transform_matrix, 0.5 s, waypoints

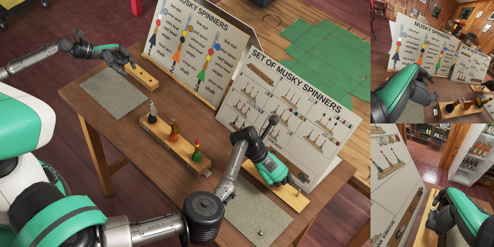R 665 -332 48, 38 -2 -93, -7 -100 -1, 8, tips 18 30 106, 18 64 108, 6 43 74, -10 40 66, -22 39 59. L 542 257 177, 12 -86 -50, -99 -13 0, 14, tips 15 -27 124, 15 -68 126, 6 -43 74, -10 -40 66, -21 -39 60. Base. Camera -10 -590 1181, 42 43 -80, 72 -69 1
right matrix: 0.924 -0.066 0.376 0.665 -0.063 -0.998 -0.020 -0.332 0.376 -0.005 -0.926 0.048; gripper: 0.008; thumb: 0.018 0.030 0.106; index: 0.018 0.064 0.108; middle: 0.006 0.043 0.074; ring: -0.010 0.040 0.066; little: -0.022 0.039 0.059
left matrix: 0.066 -0.991 0.116 0.542 -0.496 -0.133 -0.858 0.257 0.866 0.000 -0.501 0.177; gripper: 0.014; thumb: 0.015 -0.027 0.124; index: 0.015 -0.068 0.126; middle: 0.006 -0.043 0.074; ring: -0.010 -0.040 0.066; little: -0.021 -0.039 0.060
base: 0.000 0.000 0.000

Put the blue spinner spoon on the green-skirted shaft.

right matrix: 0.923 -0.065 0.378 0.666 -0.062 -0.998 -0.020 -0.333 0.379 -0.005 -0.926 0.047; gripper: 0.001; thumb: 0.018 0.035 0.106; index: 0.019 0.059 0.108; ring: -0.010 0.040 0.067
left matrix: 0.061 -0.991 0.119 0.542 -0.501 -0.133 -0.855 0.256 0.863 -0.007 -0.504 0.178; gripper: 0.015; thumb: 0.015 -0.026 0.124; index: 0.015 -0.067 0.126; little: -0.021 -0.039 0.059
